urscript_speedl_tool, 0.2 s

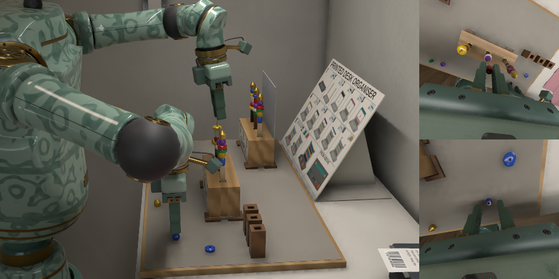R -76 556 1037, 1 100 0, 8 0 -100, 31. L 19 376 1221, 13 99 3, 26 0 -97, 13. Camera 1412, 0 34 94, 100 1 0

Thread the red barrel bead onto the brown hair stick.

speedl(in_tool([0.000, -0.001, 0.000, 0.00, 0.00, 0.00]), a=5) # right
rq_move(182) # right
speedl(in_tool([-0.020, 0.002, 0.045, 0.00, 0.00, 0.00]), a=5) # left
rq_move(255) # left
